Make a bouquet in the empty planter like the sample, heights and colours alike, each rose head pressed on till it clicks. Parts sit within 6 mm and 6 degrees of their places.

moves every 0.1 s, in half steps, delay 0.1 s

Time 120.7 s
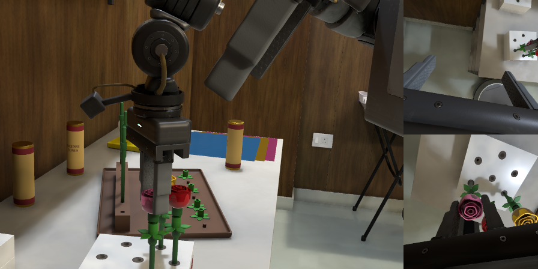C513 R487568418500600500454500589035e503475474 L507513347452587513527500596110e592448304

R500508500
R500506500500500500511
hold
hold
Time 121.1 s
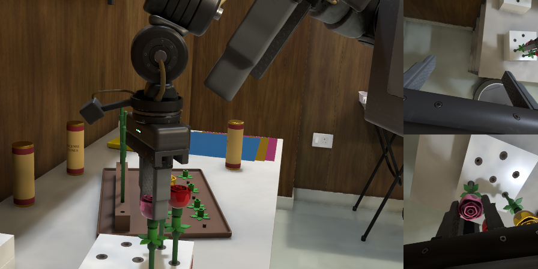C513 R487570418501600500454500589038e503477473 L506513347452587513527500596110e592448304

hold
hold
hold
R500474502
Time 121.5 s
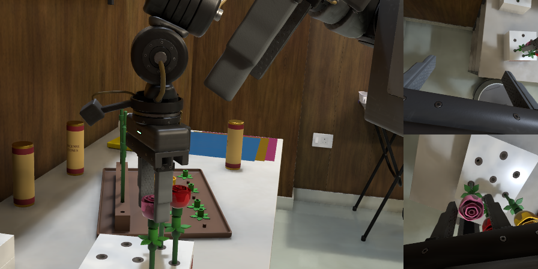C513 R487570418501600500454500589046e503477473 L506513347452587513527500596110e592448304

R500450502
R499438504
R499446514
R490450541
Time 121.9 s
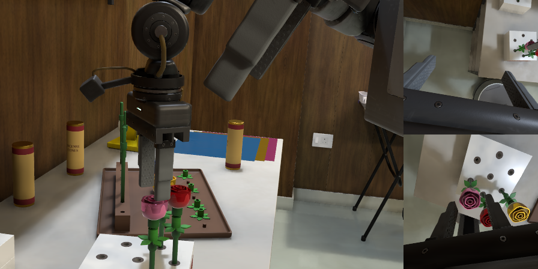C513 R486560419500600500454500589046e504470475 L507513347452587513527500596110e592448304

R481452572
R474456597e489458592
R472462609500500500484e492460598
R470466615
